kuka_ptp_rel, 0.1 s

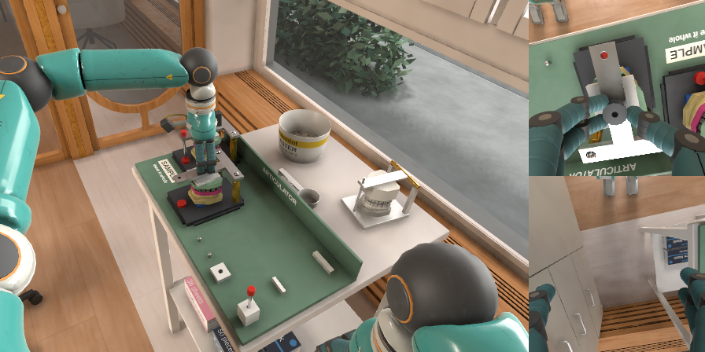R joints 123 51 -72 100 112 -97 -12, 436 -55 1081, 0 0 -100, 0 100 0, 126, tips 0 -75 146, 12 74 147, -12 74 147. L joints 75 106 -57 91 -74 88 91, 427 530 990, 0 0 -100, 12 99 0, 17, tips 0 18 145, 12 -17 146, -12 -17 146. Torso joints 438. Camera 238 -143 1553, 35 68 -65, 91 -40 7

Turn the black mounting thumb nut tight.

L: PTP_REL {A1 -0.47, A2 -0.02, A3 0.62, A4 0.32, A5 -0.51, A6 0.07, A7 -12.33}
L: GRIP(2.2)
